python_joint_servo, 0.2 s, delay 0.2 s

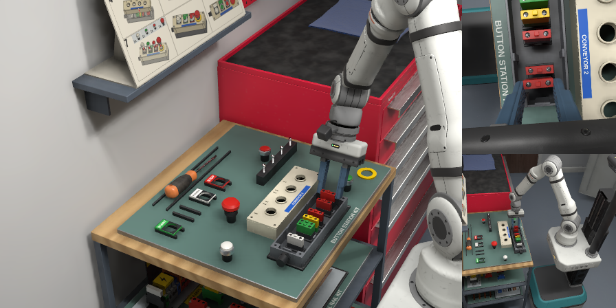R joints 37 24 126 23 43 34, 390 -177 865, 1 33 -94, 100 0 1, 33. Torso joints 462. Base. Camera -116 1024 1799, 45 -71 -54, -85 -52 -3
arm.servo_j([0.653, 0.427, 2.204, 0.400, 0.759, 0.585])
arm.gripper.move(0.033)
torso.move(0.462)
base.move(0.000, 0.000, 0.000)

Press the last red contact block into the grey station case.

arm.servo_j([0.643, 0.449, 2.206, 0.418, 0.741, 0.585])
arm.gripper.move(0.000)
